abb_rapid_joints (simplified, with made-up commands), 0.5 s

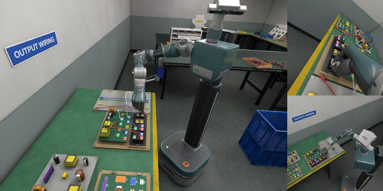R joints 50 57 -62 117 67 -52 11, 481 -85 859, -3 13 -99, 70 71 7, 0, tips 12 38 123, 16 56 125, 7 45 62, -10 43 56, -22 42 51. Torso joints 653. Base. Camera 942 457 1425, -55 -64 -54, -78 62 5
MoveAbsJ [50.2,56.6,-61.8,116.9,67.3,-52.3,11.3], v10, fine, tool0;
g_MoveTo 0.0;
Set_thumb [11.9,37.7,123.1];
Set_index [16.0,55.9,125.5];
Set_middle [6.7,45.2,62.4];
Set_ring [-10.1,42.9,56.1];
Set_little [-21.7,42.1,51.0];
Set_torso [653.1];
Set_base [0.0,0.0,0.0];

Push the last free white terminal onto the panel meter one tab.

MoveAbsJ [50.6,56.5,-61.7,116.8,68.0,-53.0,10.8], v10, fine, tool0;
g_MoveTo 4.4;
Set_thumb [14.8,33.4,124.8];
Set_index [15.1,60.9,125.4];
Set_middle [5.8,43.6,73.9];
Set_ring [-10.0,40.7,65.4];
Set_little [-20.8,39.9,58.2];
Set_base [0.0,0.1,0.0];
